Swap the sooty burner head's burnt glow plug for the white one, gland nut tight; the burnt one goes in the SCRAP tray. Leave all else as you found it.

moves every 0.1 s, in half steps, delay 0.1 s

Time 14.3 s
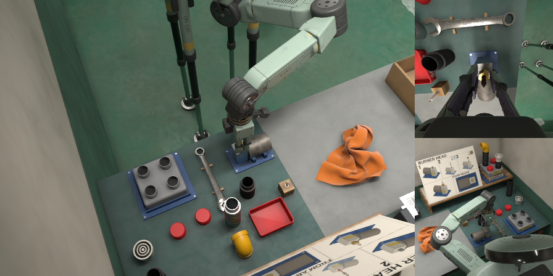C559 R508766401500600500469500595025e571706466

R498500499500508500500
R500500500500540500500e504518495
R500500500500576500500
R500500500500598500500
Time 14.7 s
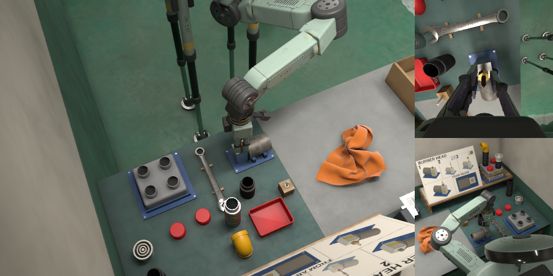C559 R508766401500600500489500599025e572707465

R500500500500606500500
R500500500500610500500
R498502499500610500500e501532488
R500500500500608500500
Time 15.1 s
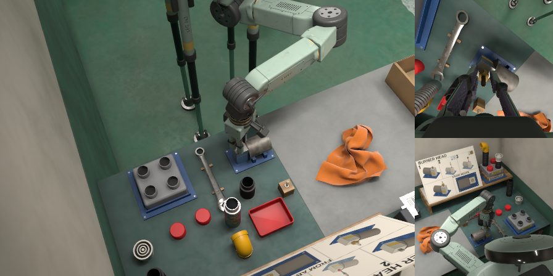C559 R508766401500600500564500577025e573714464

R500500500498610499500
R500500500498610499500
R500500500500610500500
R500502500500608500500e498496499
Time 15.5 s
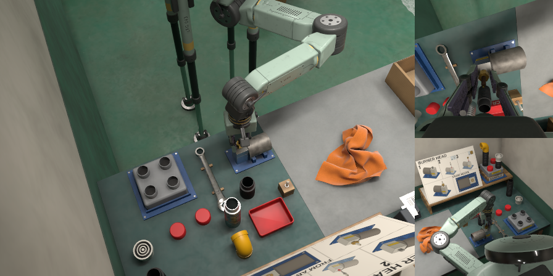C559 R508766401500600500600500504025e573720462

R500500500500608500500
R500498500500610500500
R500502500500610500500e499494502
R500502500498612499500
